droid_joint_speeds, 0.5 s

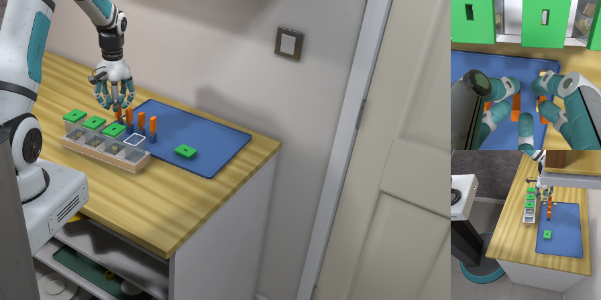R joints -11 33 98 -1 50 -23, 606 103 132, -1 -1 -100, 83 56 -2, 32, tips 0 -24 147, 22 -7 147, 13 19 147, -14 19 147, -24 -8 147. Torso joints 739. Base. Camera -540 -639 894, 79 26 -56, 36 -93 8

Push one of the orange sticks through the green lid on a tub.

[-0.04, 0.25, -0.41, 0.02, 0.14, -0.33, 0.81, 0.000, 0.000, 0.000, 0.003, -0.002, 0.002, 0.002, 0.004, 0.002, -0.002, 0.002, 0.002, -0.002, -0.002, 0.002, 0.000, 0.000, 0.000, 0.000]
